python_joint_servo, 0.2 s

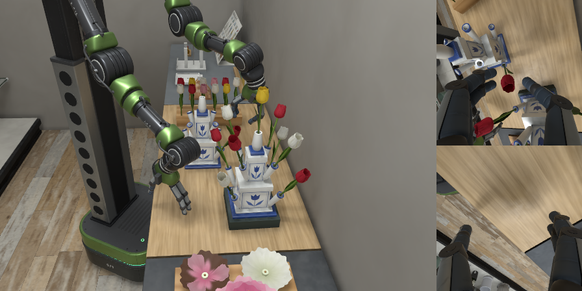R joints 18 24 43 -6 -107 -10, 477 -359 89, -1 1 -100, 99 -14 -1, 126, tips 0 -75 146, 12 74 147, -12 74 147. L joints -27 37 54 -17 -76 -151, 606 -24 262, -34 12 -93, 94 6 -34, 43, tips 0 31 146, 12 -29 147, -12 -29 147. Torso joints 845. Base. Camera 935 -1045 873, -32 76 -57, 92 40 2
right.servo_j([0.309, 0.420, 0.757, -0.111, -1.875, -0.171])
right.gripper.move(0.126)
right.move_thumb(0.000, -0.075, 0.146)
right.move_index(0.012, 0.074, 0.147)
right.move_middle(-0.012, 0.074, 0.147)
left.servo_j([-0.477, 0.646, 0.934, -0.288, -1.330, -2.639])
left.gripper.move(0.043)
left.move_thumb(0.000, 0.031, 0.146)
left.move_index(0.012, -0.029, 0.147)
left.move_middle(-0.012, -0.029, 0.147)
torso.move(0.845)
base.move(0.000, 0.000, 0.000)

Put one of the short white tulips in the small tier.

right.servo_j([0.308, 0.419, 0.758, -0.111, -1.875, -0.171])
left.servo_j([-0.393, 0.544, 1.096, -0.330, -1.431, -2.539])
left.move_index(0.012, -0.030, 0.147)
